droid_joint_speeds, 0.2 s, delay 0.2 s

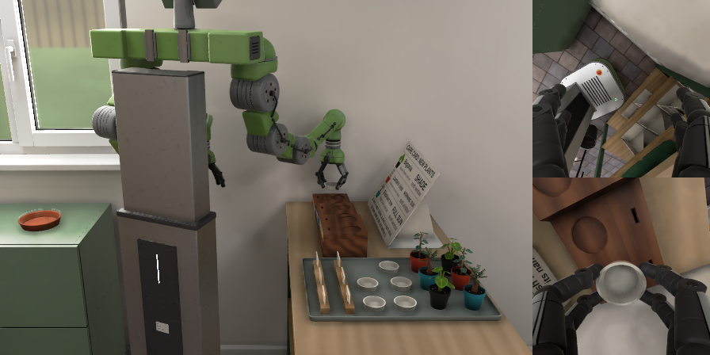R joints 8 24 29 51 132 132 31, 604 -273 103, -1 0 -100, -5 100 0, 41, tips 19 -28 146, 18 28 146, -18 28 146, -18 -28 146. L joints -10 -51 73 89 123 144 -76, 340 150 117, 0 0 -100, 87 -49 0, 126, tips 18 74 147, 18 -74 147, -18 -74 147, -18 74 147. Torso joints 755. Base. Camera -1356 -904 797, 86 40 -31, 42 -91 -1

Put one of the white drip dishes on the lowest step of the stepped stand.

[0.03, 0.31, -0.31, -0.21, 0.19, -0.32, 0.37, 0.80, 0.000, 0.000, 0.000, 0.000, 0.000, 0.000, 0.000, 0.000, 0.000, 0.000, 0.000, -0.005, 0.00, 0.00, 0.00, 0.01, 0.00, 0.00, 0.00, 0.00, 0.000, 0.000, 0.000, 0.000, 0.000, 0.000, 0.000, 0.000, 0.000, 0.000, 0.000, 0.000, 0.000, 0.000, 0.000, 0.00]
